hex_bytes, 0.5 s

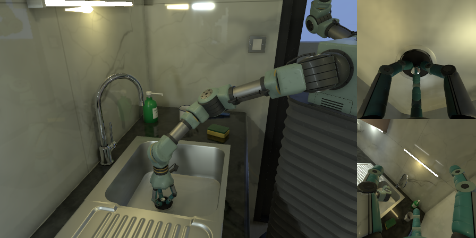R 393 -109 1066, -97 7 -24, -24 -4 97, 142, tips 0 -82 147, 71 41 147, -71 41 147. L -80 737 817, 0 100 1, 99 0 -16, 20, tips 0 19 146, 16 -9 146, -15 -9 146. Camera 1434, -1 41 91, 100 2 0

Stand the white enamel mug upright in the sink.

8008027F37FF80080000080080080080080080080080080087380E3CF87984F95337D800A118059CA6F280462A6F3805
